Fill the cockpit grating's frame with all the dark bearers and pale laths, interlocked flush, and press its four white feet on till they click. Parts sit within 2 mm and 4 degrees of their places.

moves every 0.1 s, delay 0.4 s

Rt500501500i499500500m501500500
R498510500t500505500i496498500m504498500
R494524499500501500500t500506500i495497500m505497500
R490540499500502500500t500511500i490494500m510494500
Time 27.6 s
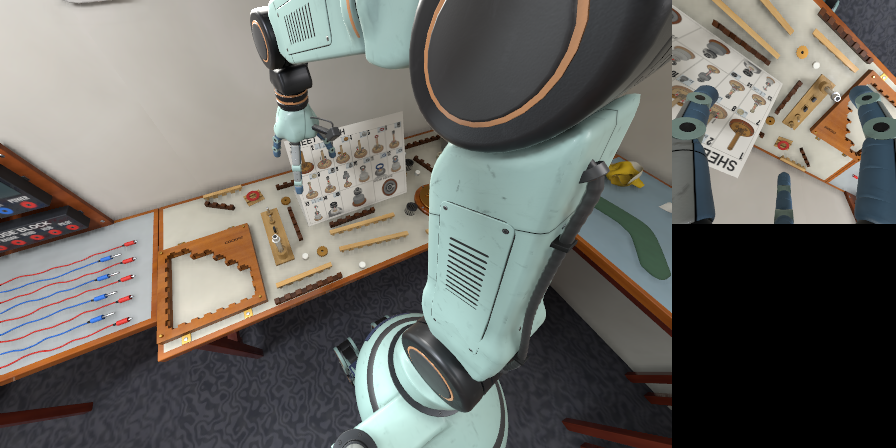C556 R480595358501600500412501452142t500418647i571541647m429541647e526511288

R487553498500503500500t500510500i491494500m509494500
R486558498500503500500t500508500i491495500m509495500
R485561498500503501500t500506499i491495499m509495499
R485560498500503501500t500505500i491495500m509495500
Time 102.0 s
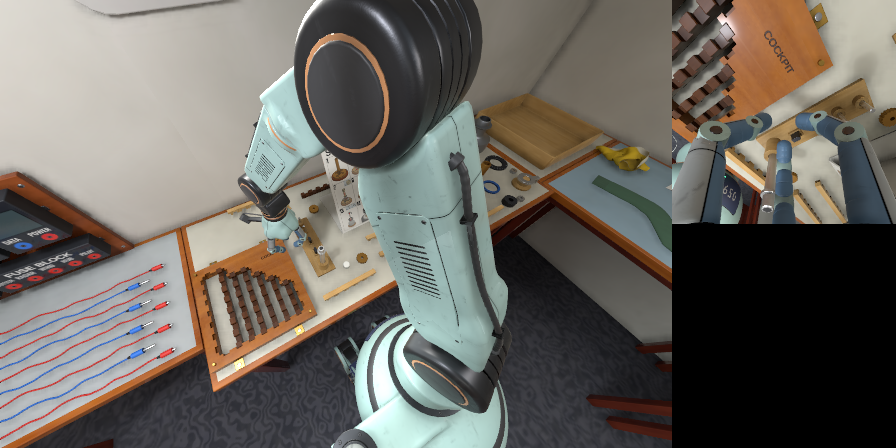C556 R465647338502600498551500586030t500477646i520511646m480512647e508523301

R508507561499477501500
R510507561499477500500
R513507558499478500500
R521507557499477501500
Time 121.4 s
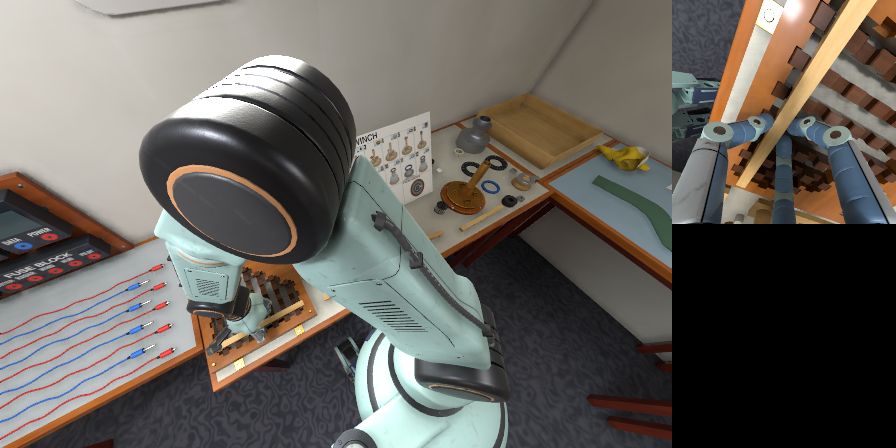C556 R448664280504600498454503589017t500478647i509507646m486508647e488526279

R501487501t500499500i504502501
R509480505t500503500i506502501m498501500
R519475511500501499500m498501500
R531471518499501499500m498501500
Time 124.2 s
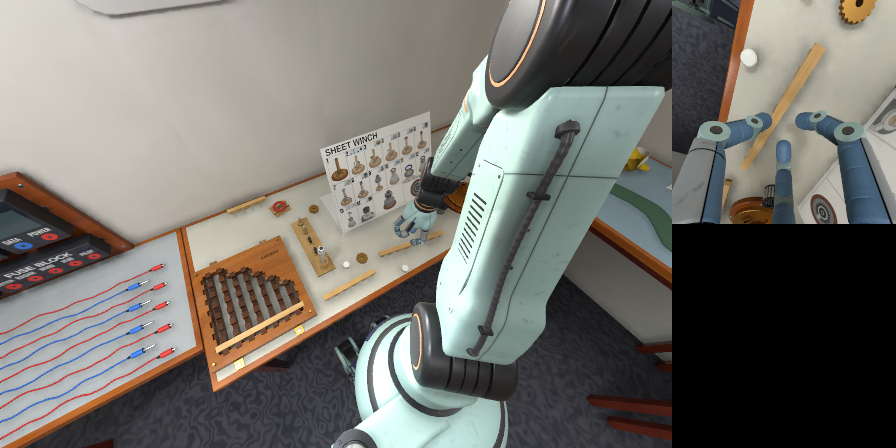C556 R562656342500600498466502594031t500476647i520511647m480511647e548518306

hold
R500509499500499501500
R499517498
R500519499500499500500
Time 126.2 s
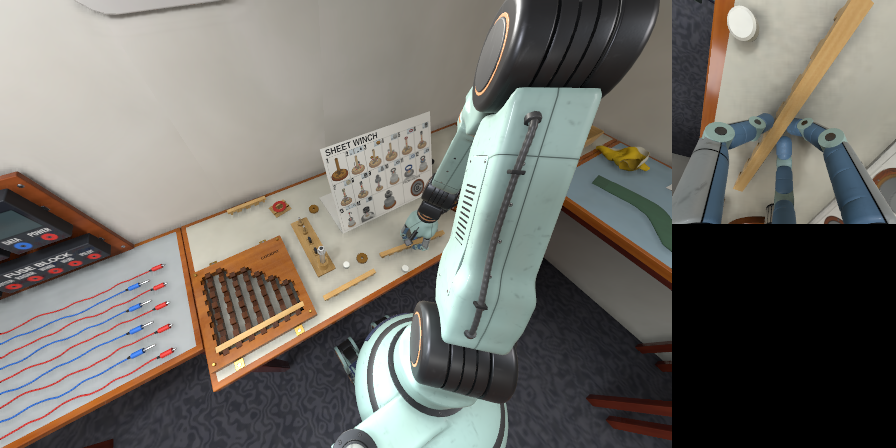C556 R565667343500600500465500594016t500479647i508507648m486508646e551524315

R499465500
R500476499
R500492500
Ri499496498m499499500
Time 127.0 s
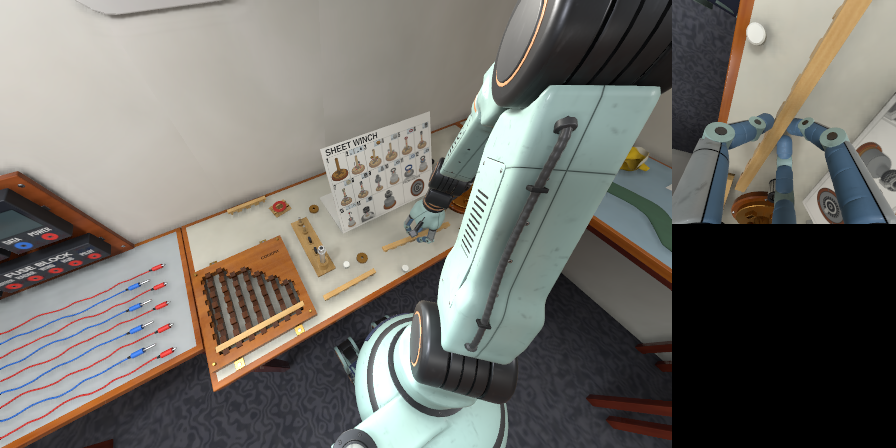C556 R565655343500600500465500594015t500479647i508507648m487508646e548517304

R457483506
R446482507499501501500
R440484508499502501500
R440487507
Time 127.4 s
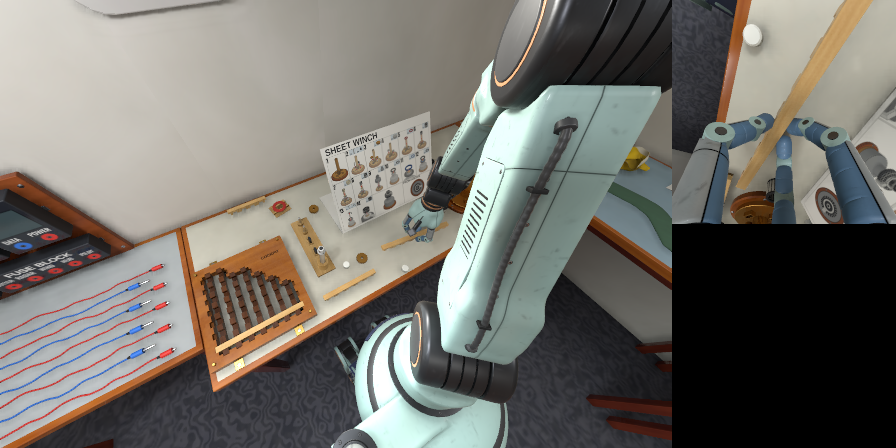C556 R560653344500600500465500594016t500479647i509506647m487508646e545515301

R438489506
R438491503499500501500
R437491498499499501500
R439492492499497501500
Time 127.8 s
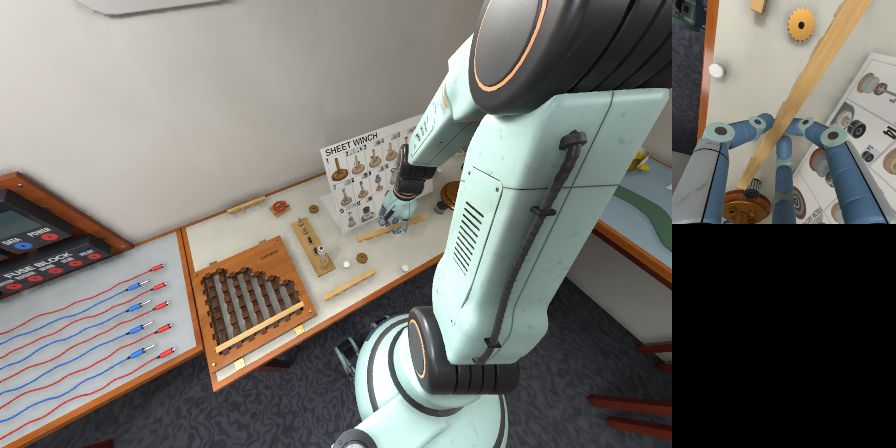C556 R538646347501600500467501594016t500479647i509506647m487508646e536513296

R439493486499495501500
R441494482499495501500
R442495479499494501500
R442497475499493501500
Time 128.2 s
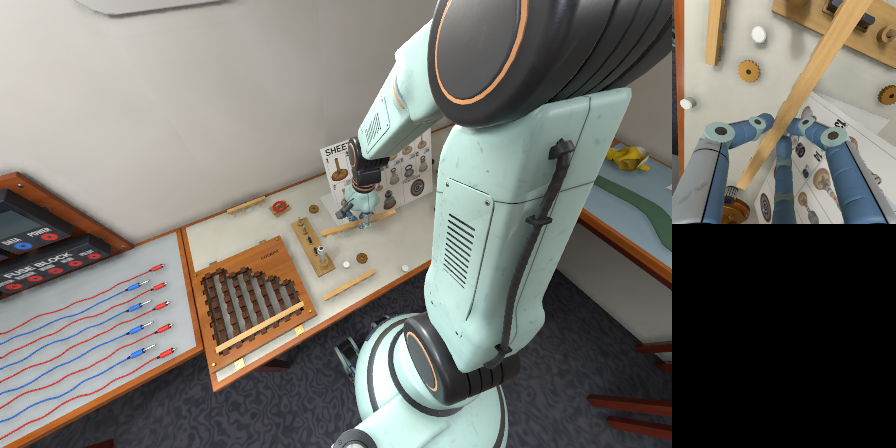C556 R511641347501600499466501594016t500479647i509506647m487508646e528513295

R446501472499493501500
R447504467499493501500
R450507464499494501500
R452509460499495501500
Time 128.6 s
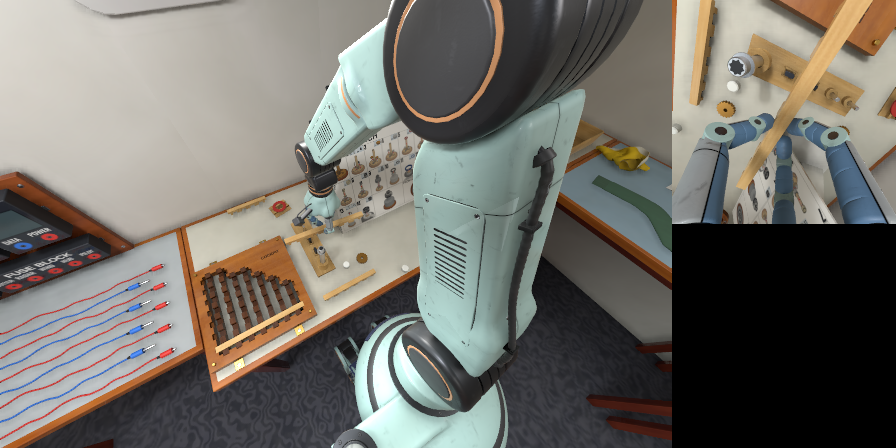C556 R486639340501600498459502591016t500479647i509506647m487508646e520514293

R458511457499497501500
R464512452
R473514448499501501500
R479519445499503500500t500504498i499498499m500499500
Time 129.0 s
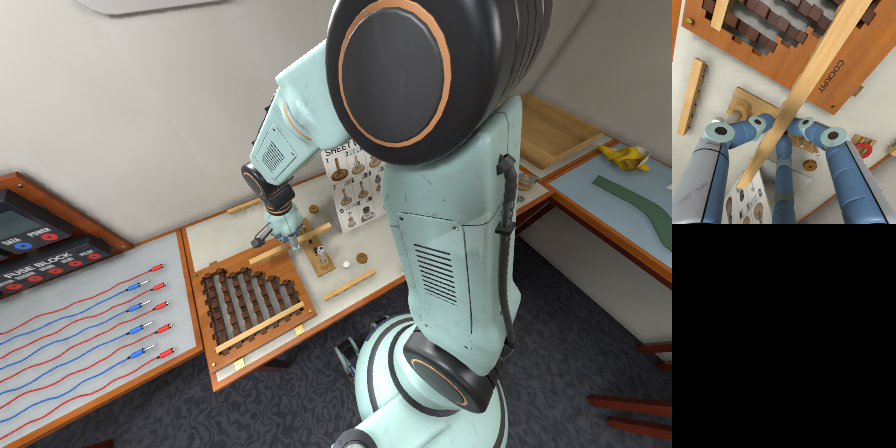C556 R463641326502600498450502587016t500479647i509506647m487508646e510517291

R484525446498504500500
R488529452497504500500
R493527468499503500500
R497521485501501501500
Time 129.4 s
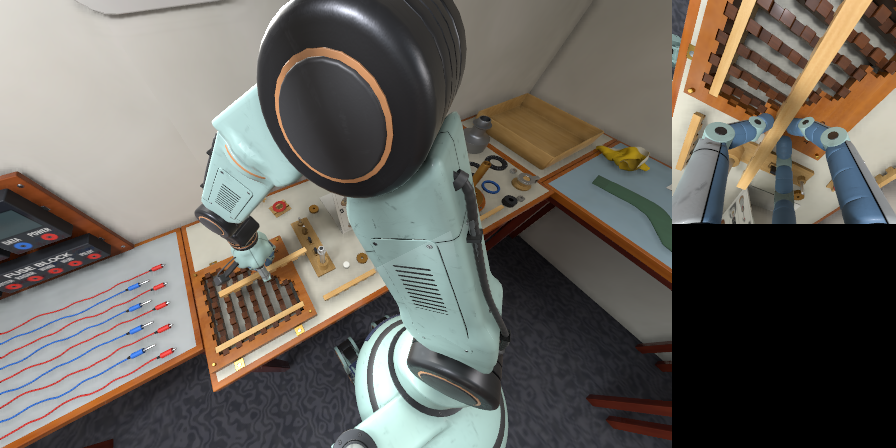C556 R448646304501600498450502586016t500479647i509506647m487508646e501520285

R500511495
hold
hold
hold
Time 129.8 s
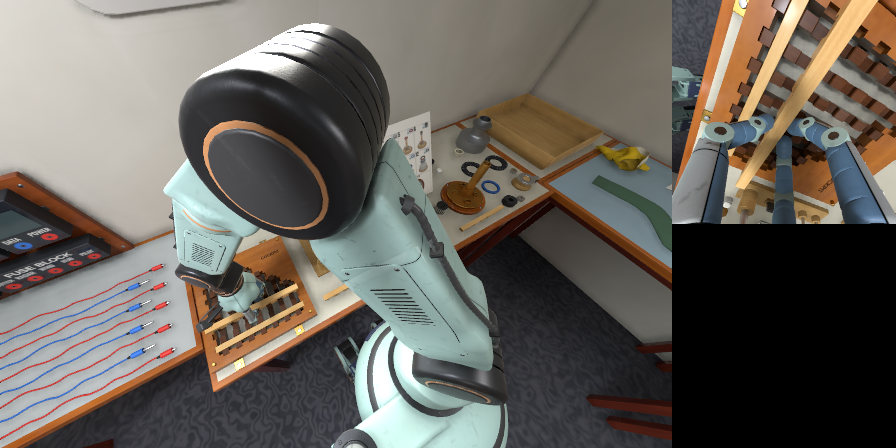C556 R444657288502600497454503589016t500480647i509507647m486508646e492525282

R500503500502500499500
R500505500503500497500
R500506500
R500506500
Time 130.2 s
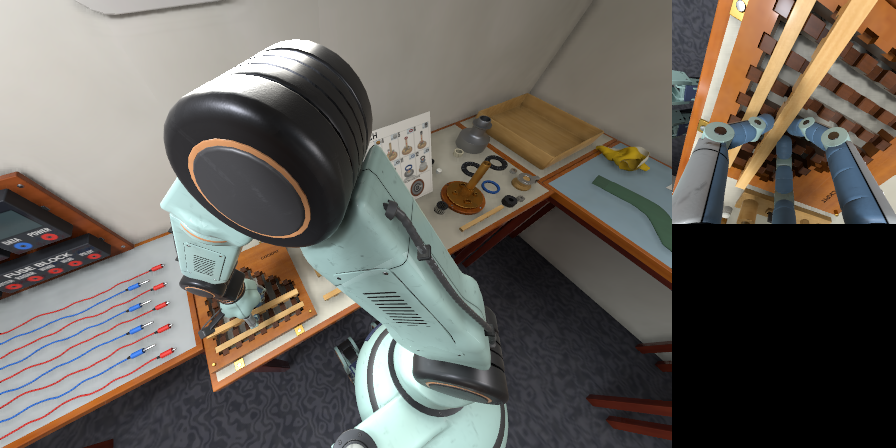C556 R444659287501600497454503589016t500480647i509507647m486508646e491525282

R500507500
R500507500
R500505500
hold
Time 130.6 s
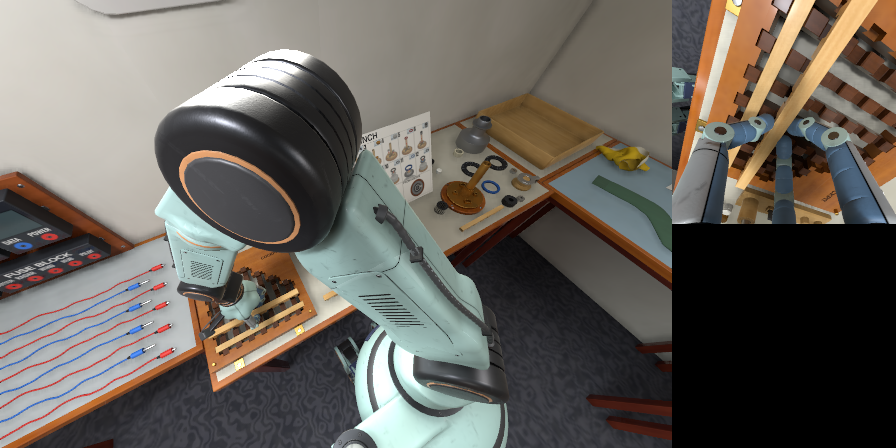C556 R444661287503600500454502589016t500480647i509507647m486508646e489527282

hold
R500501500500500499500t500502500i500498500
Rt500500501i499500500m500499500
Rt500498500i502501500m498501500
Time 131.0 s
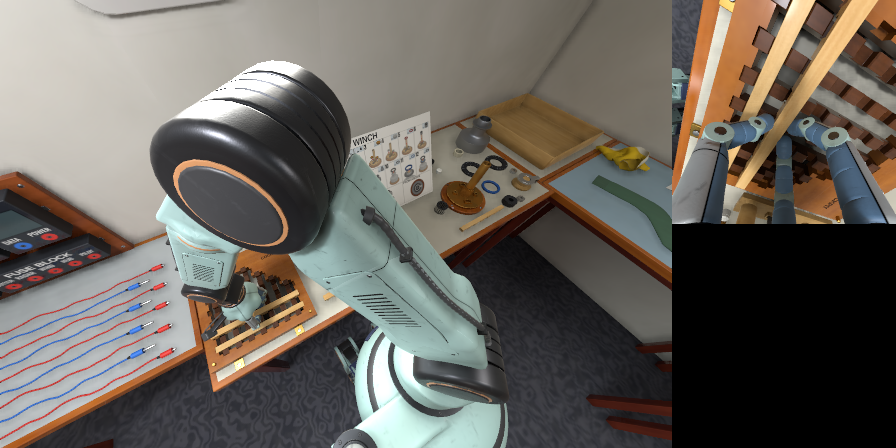C556 R443663287503600500454502589015t500479647i508507647m486508646e487528282

Rt500496499i504502500m497502500
Rm497502500
R500500500
Rt500501500
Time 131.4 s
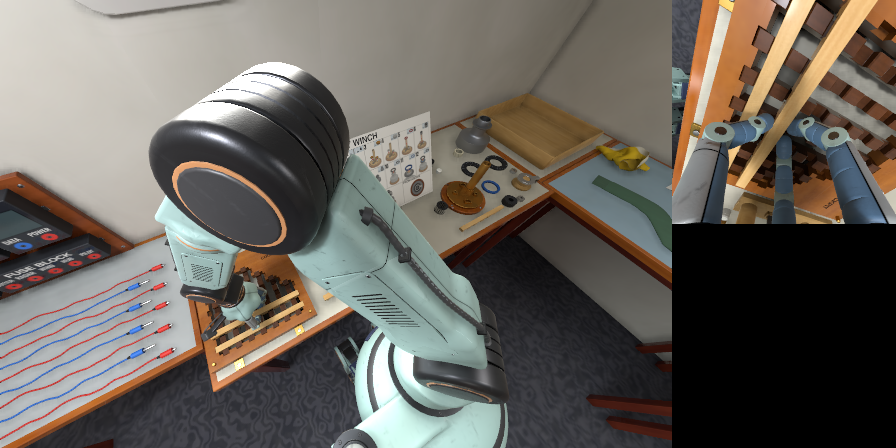C556 R443663287504600500454502589016t500479648i508507647m486508646e487528282

Rt500503500i507503500
R500496500t500502500i507503500m498501500
R500490500t500501500
R507484502499499500500
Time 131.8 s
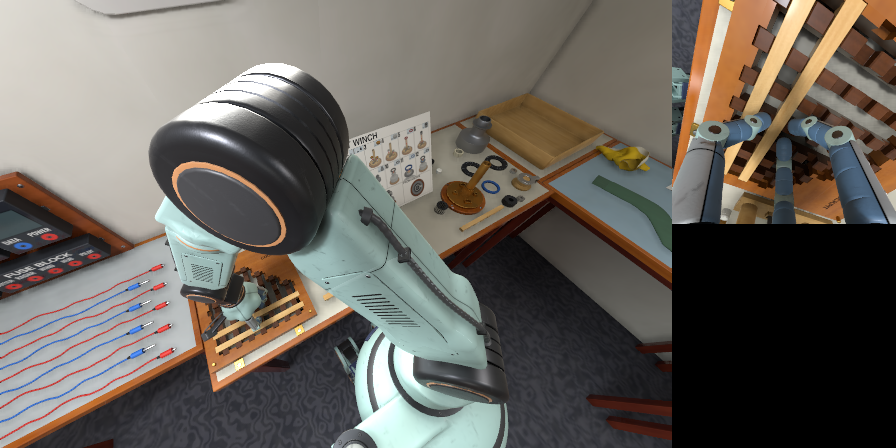C556 R444664287504600500454502589023t500475647i511509646m483510646e487528282

R520480506i502500500
R536478511498500499500m499501500
R549476515497500498500
R556477518496499498500t500499500i501500500
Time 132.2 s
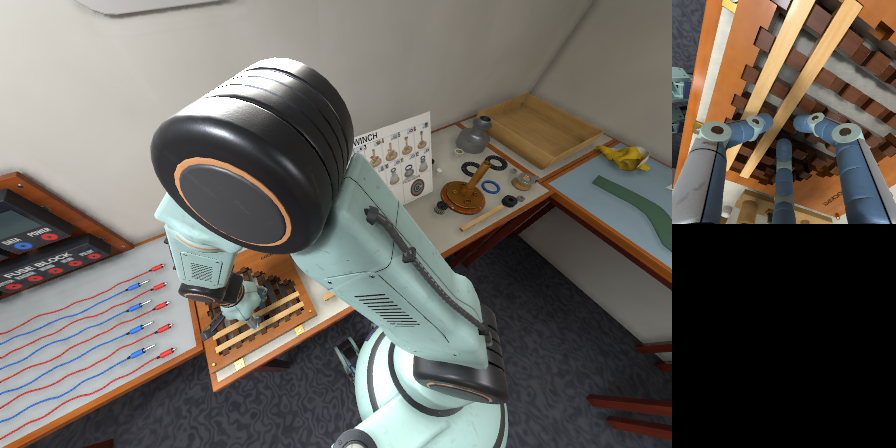C556 R444661287504600500454502589027t500478647i518511646m482511646e490525281

R559480519496499498500
R560484520497499498500
R561487523497499497500
R560489527496499497500m499500500
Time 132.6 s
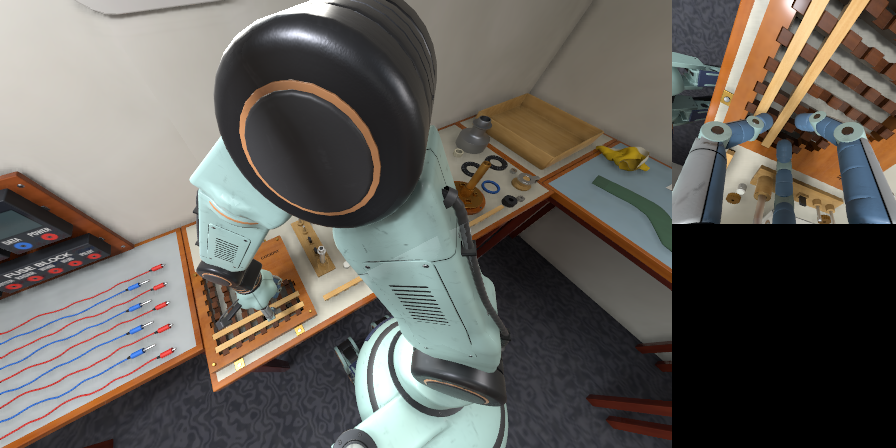C556 R461651292505600496453506588029t500478647i519511646m481511646e508515282

R557492531497498497500
R557495534498498498500
R558498536498498498500
R559502536
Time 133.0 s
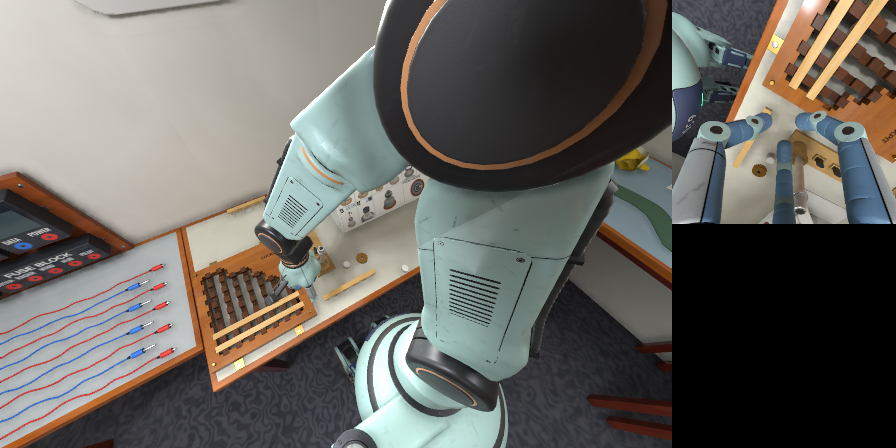C556 R487644301507599490452512587030t500477647i520511646m481512646e525509281

R559505534
R559506531502499499500
R561507530503499500500
R562508528503500500500
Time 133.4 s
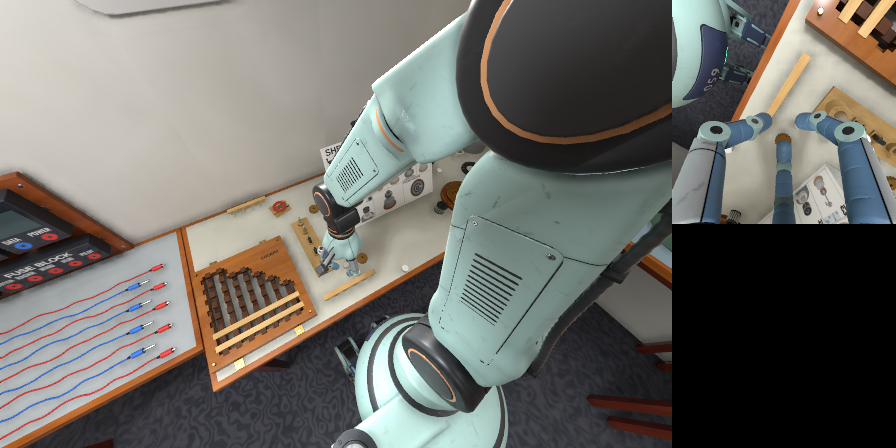C556 R513642315509599486450517585030t500477647i520511646m480512646e532509283

R562508527
R562508527503500500500
R563508527503500500500
R562507527503500500500
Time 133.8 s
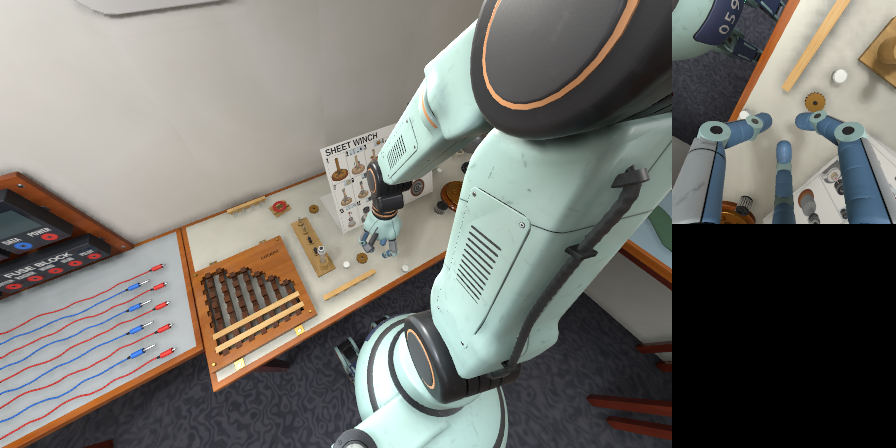C556 R538645327507599488449514585030t500477647i520511646m480512646e537510290

R563507527503501500500
R562506527503501500500
R563505528503501500500
R563505528503501500500
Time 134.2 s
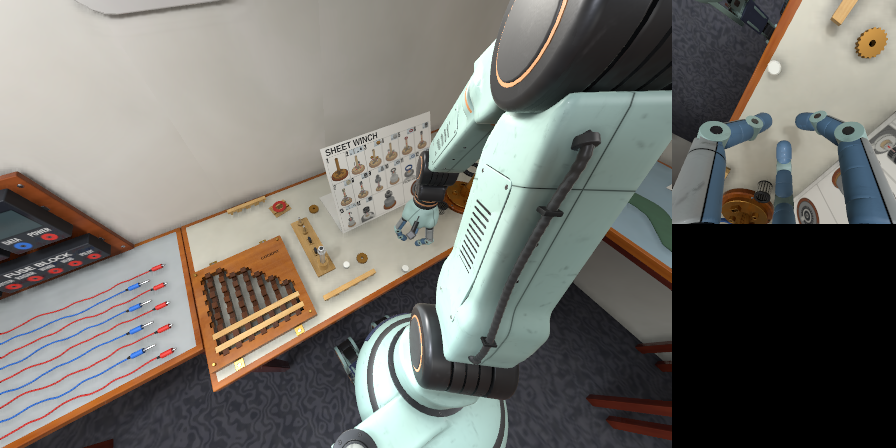C556 R565648338505599490449511585030t500477647i520511646m480512646e547514300

R562506528503501500500
R562506528503501500500
R561506528502501501500
R562509528502501501500
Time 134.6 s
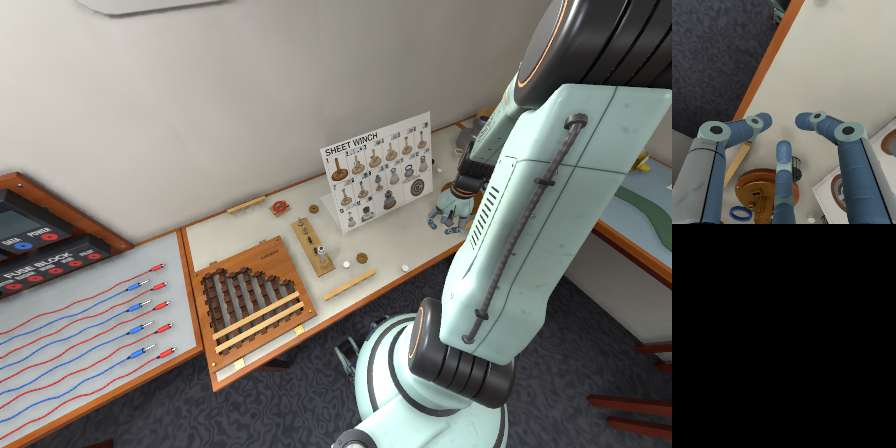C556 R591650350503600494450507587030t500477647i520511646m480512646e561521309

R560512527
R548515522502501500500
R529517514502501500500
R512513506502501500500
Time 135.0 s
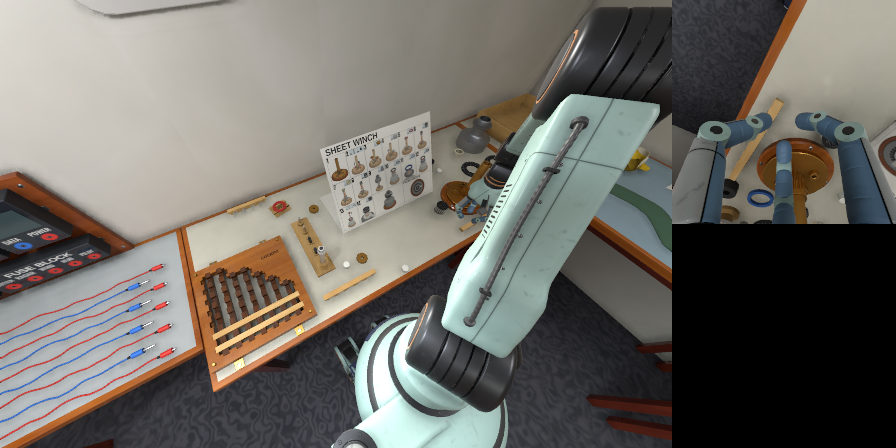C556 R618652361501600497452503587030t500477647i520511646m480512646e578533317

R504506502
R501502500501500499500
hold
hold
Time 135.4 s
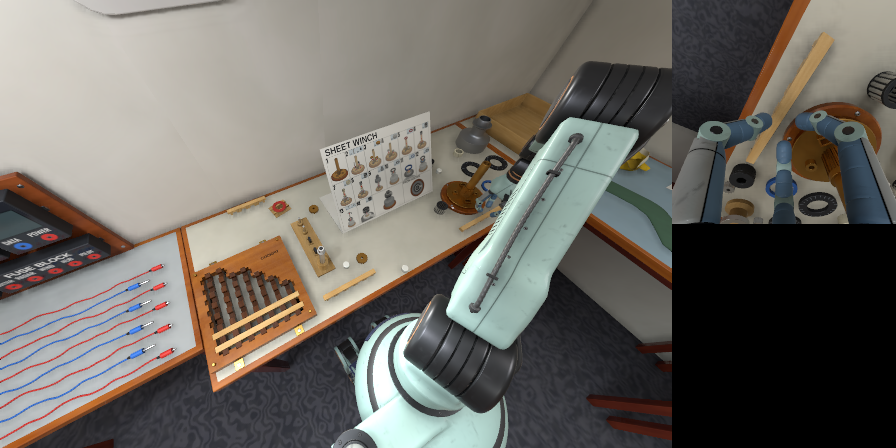C556 R635659369500600499453501588030t500477647i520511646m480512646e587543321

R497508499500499500500
R495517498
R497518499
R499515500t500505500i496498500m503498500
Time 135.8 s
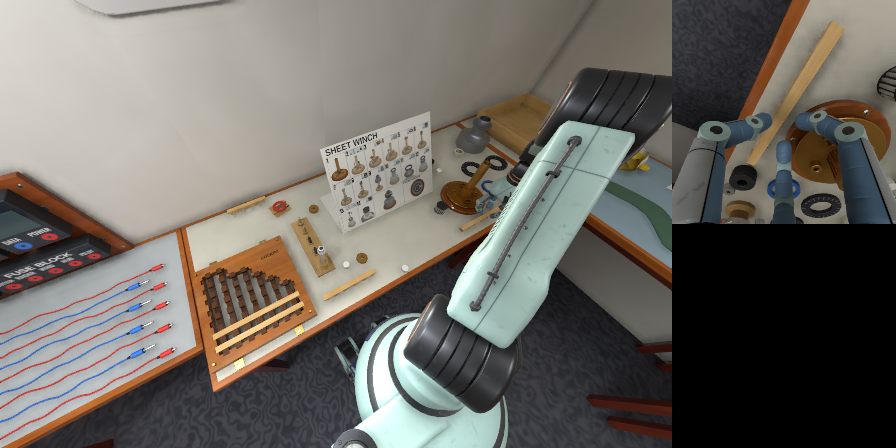C556 R636660369500600500453500588030t500477647i520511646m480512646e588543321

R500509500
Rt500505500i496498500m503498500
Ri496498500m503498500
Rt500499500i496497500m499500500
